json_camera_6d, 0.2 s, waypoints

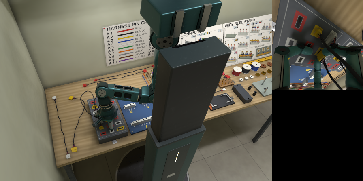R -153 166 1313, -8 47 88, -34 -84 42, 28, tips 0 -23 136, 19 11 134, -19 11 133. Base. Camera 1924, 2 -67 -75
{"arm": {"position": [-0.153, 0.166, 1.313], "rotation": [-0.936, 0.269, -0.228, -0.344, -0.841, 0.417], "gripper": 0.028, "thumb": [0.000, -0.023, 0.136], "index": [0.019, 0.011, 0.134], "middle": [-0.019, 0.011, 0.133]}, "base": [0.000, 0.000, 0.000]}

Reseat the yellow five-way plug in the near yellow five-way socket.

{"arm": {"position": [-0.153, 0.166, 1.313], "rotation": [-0.935, 0.270, -0.228, -0.345, -0.841, 0.417], "gripper": 0.030, "thumb": [0.000, -0.023, 0.136], "index": [0.021, 0.012, 0.134], "middle": [-0.020, 0.012, 0.136]}, "base": [0.000, 0.000, 0.000]}
